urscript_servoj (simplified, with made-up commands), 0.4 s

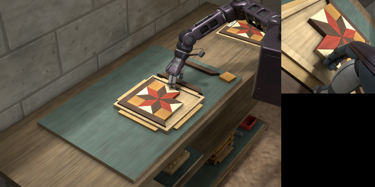R joints 87 46 -112 97 107 -40 -42, 474 -113 872, 0 -8 -100, 17 98 -8, 39, tips 13 13 105, 20 65 105, 5 64 105, -8 34 55, -18 33 50. Torso joints 674. Base. Camera -115 1262 1924, 39 -70 -60, -88 -48 -1
servoj([1.5229, 0.8051, -1.9495, 1.6962, 1.8693, -0.6916, -0.7307])
rq_move(130)
set_thumb([0.013, 0.013, 0.105])
set_index([0.020, 0.065, 0.105])
set_middle([0.005, 0.064, 0.105])
set_ring([-0.008, 0.034, 0.055])
set_little([-0.018, 0.033, 0.050])
set_torso([0.674])
set_base([0.000, 0.000, 0.0000])

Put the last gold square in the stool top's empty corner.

servoj([1.5464, 0.8253, -1.9393, 1.7170, 1.8743, -0.7189, -0.7225])
rq_move(125)
set_thumb([0.013, 0.012, 0.105])
set_index([0.020, 0.066, 0.105])
set_middle([0.005, 0.067, 0.106])
set_ring([-0.008, 0.034, 0.056])
set_little([-0.018, 0.033, 0.049])
set_base([0.000, 0.000, 0.0001])
